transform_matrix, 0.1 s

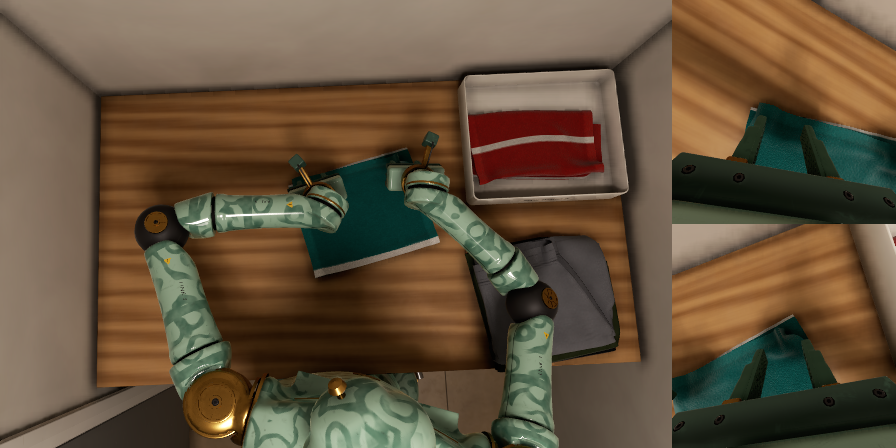R 635 30 883, 42 18 -89, 27 -96 -7, 44. L 550 218 877, 39 25 -89, 55 -84 0, 44. Base. Camera 318 103 2025, 13 4 -99, 25 -97 0
right matrix: 0.866 0.265 0.423 0.635 0.205 -0.962 0.182 0.030 0.455 -0.071 -0.887 0.883; gripper: 0.044
left matrix: 0.742 0.545 0.391 0.550 0.485 -0.838 0.249 0.218 0.463 0.005 -0.886 0.877; gripper: 0.044
base: 0.000 0.000 0.000

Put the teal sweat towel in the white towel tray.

right matrix: 0.913 0.109 0.393 0.625 0.052 -0.987 0.153 0.025 0.404 -0.119 -0.907 0.888
left matrix: 0.755 0.546 0.364 0.554 0.497 -0.838 0.226 0.215 0.428 0.010 -0.904 0.880
